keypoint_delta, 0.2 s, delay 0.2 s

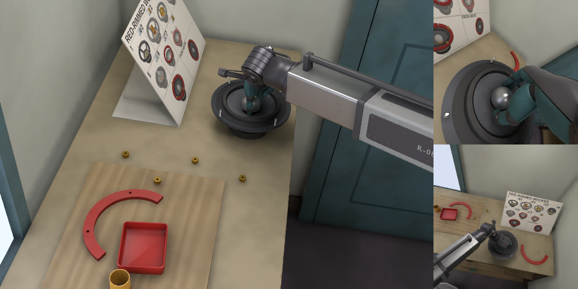R 157 966 1169, -1 100 -1, 21 1 98, 57, tips 15 12 122, 24 83 123, 6 84 123, -8 31 78, -18 32 70. Base. Camera 1059, 5 70 72, 100 -7 0

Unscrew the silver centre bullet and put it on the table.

R498500500449501542554499459t500500500i500500501m500500500r500500500l500500500 B500500500
